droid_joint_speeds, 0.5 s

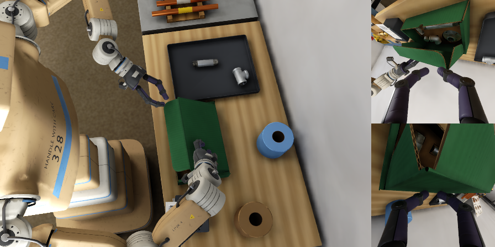R joints 72 20 -63 68 -70 -3 10, 512 -67 147, 17 58 -80, -51 74 43, 16, tips 0 -17 146, 0 16 146. L joints 77 54 -108 139 1 -48 15, 394 106 201, 66 -58 -48, 44 82 -38, 16, tips 0 17 146, 0 -16 147. Torso joints 526. Base. Camera 393 -334 1181, 6 33 -94, 99 -15 1

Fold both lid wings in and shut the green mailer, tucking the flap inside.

[0.00, 0.00, 0.01, 0.02, -0.01, -0.01, 0.02, 0.85, 0.000, 0.000, 0.000, 0.000, 0.000, 0.000, 0.54, -1.14, -0.04, -0.35, -1.10, -0.21, 1.78, 0.87, 0.000, 0.000, 0.000, 0.000, 0.000, 0.000, -0.002, 0.000, 0.000, 0.000]
